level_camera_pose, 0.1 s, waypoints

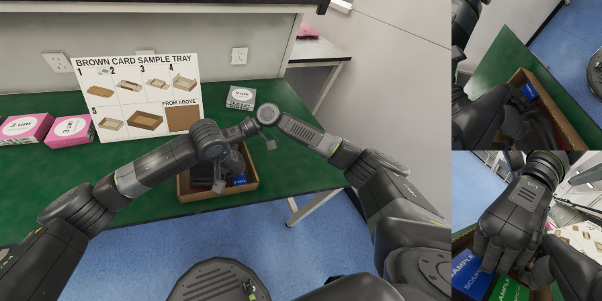R -2 490 359, -29 96 -6, -93 -29 -21, 23, tips 15 28 124, 21 66 125, 4 66 125, -13 67 122, -28 68 109. L 17 490 286, -29 95 14, -94 -26 -22, 23, tips 15 -28 124, 21 -66 125, 4 -66 125, -13 -66 122, -27 -68 109. Base. Head -17 43. Camera 535, 4 78 62, 100 -4 0
R499622340471596494407471479023t500500500i500500500m500500500r500500500l500500500 L504623321471595514406474478023t500500500i500500500m500500500r500500500l500500500 B500500500 E500500

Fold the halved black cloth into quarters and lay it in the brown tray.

R501619340471596494407471479028t500498500i500502500m500502500r500502500l500502500 L506619322471595514406474478028t500502500i500498500m500498500r500498500l500498500 B500499500
